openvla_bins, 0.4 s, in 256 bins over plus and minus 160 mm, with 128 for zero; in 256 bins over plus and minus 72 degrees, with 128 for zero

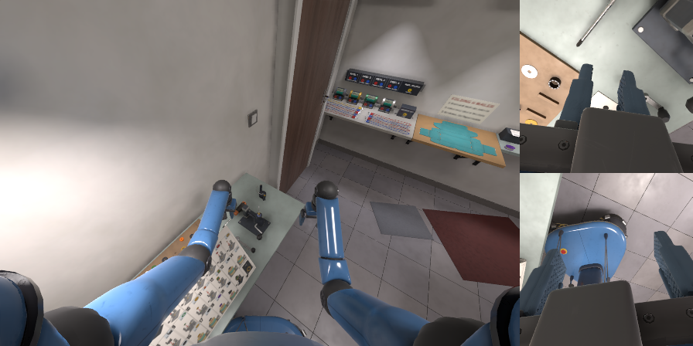R 235 218 798, 0 69 72, 100 2 -2, 94. L -164 221 943, 0 69 72, 99 8 -7, 29. Base. Camera 962, 0 -69 -73

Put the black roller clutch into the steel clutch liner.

128 128 128 128 128 128 255 98 168 153 128 123 122 78 128 128 128
